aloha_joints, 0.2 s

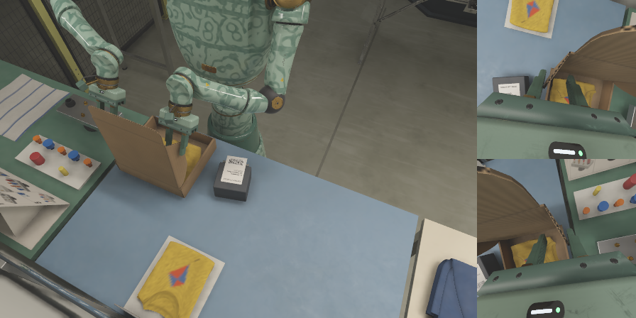R joints 79 51 -102 118 65 -80 103, 464 -222 255, 49 -2 -87, -2 -100 1, 40. L joints 32 8 -46 106 50 -126 91, 468 53 259, 50 0 -87, -1 -100 -1, 41. Torso joints 515. Base. Camera 900 502 1060, -49 -26 -83, -43 90 -3
[0.560, 0.134, -0.801, 1.850, 0.880, -2.197, 1.589, 0.37, 1.373, 0.893, -1.783, 2.052, 1.134, -1.399, 1.805, 0.36, 0.515, 0.000, 0.000, 0.000]

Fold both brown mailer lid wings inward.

[0.542, 0.129, -0.803, 1.871, 0.878, -2.220, 1.605, 0.37, 1.369, 0.900, -1.785, 2.081, 1.129, -1.420, 1.832, 0.36, 0.515, 0.000, 0.000, 0.000]
